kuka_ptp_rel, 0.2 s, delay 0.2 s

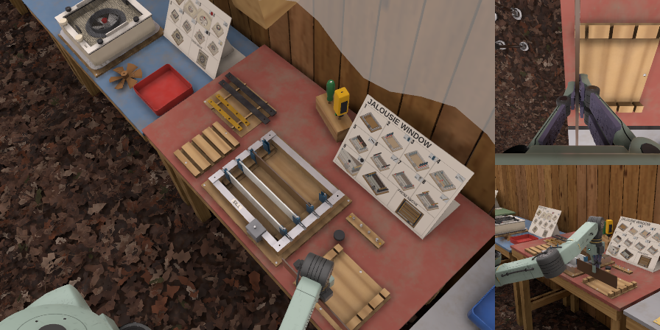R joints 69 108 -77 88 -72 102 -67, 715 -196 118, 0 0 -100, 100 0 0, 4. Torso joints 585. Base. Camera 439 -481 1520, 25 47 -85, 77 -63 -12

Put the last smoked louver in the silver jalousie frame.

PTP_REL {A1 -0.90, A2 1.57, A3 1.69, A4 2.35, A5 2.36, A6 0.41, A7 4.20}
GRIP(0.3)
